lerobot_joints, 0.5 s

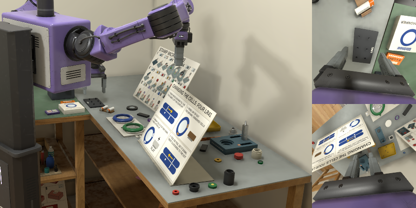R joints 156 65 36 115 80 108 -135, 431 -322 338, 0 0 -100, 68 74 0, 28. L joints 108 47 41 99 82 63 -87, 493 273 69, -1 0 -100, -91 41 1, 86. Torso joints 790. Base. Camera -912 -1469 742, 69 65 -31, 69 -72 4
{"right_j1.pos": 155.7, "right_j2.pos": 65.3, "right_j3.pos": 36.0, "right_j4.pos": 114.5, "right_j5.pos": 79.7, "right_j6.pos": 108.2, "right_j7.pos": -135.0, "right_grip.pos": 30, "left_j1.pos": 108.3, "left_j2.pos": 46.5, "left_j3.pos": 41.2, "left_j4.pos": 99.2, "left_j5.pos": 82.3, "left_j6.pos": 63.2, "left_j7.pos": -87.2, "left_grip.pos": 92, "t1.pos": 789.6, "forward.pos": 0.0, "left.pos": 0.0, "turn_left.pos": 0.0}

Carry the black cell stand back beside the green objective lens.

{"right_j1.pos": 155.6, "right_j2.pos": 65.1, "right_j3.pos": 36.1, "right_j4.pos": 114.4, "right_j5.pos": 79.8, "right_j6.pos": 108.1, "right_j7.pos": -135.0, "right_grip.pos": 30, "left_j1.pos": 105.8, "left_j2.pos": 46.2, "left_j3.pos": 41.1, "left_j4.pos": 97.5, "left_j5.pos": 81.7, "left_j6.pos": 60.8, "left_j7.pos": -85.8, "left_grip.pos": 92, "t1.pos": 789.6, "forward.pos": 0.0, "left.pos": 0.0, "turn_left.pos": 0.0}
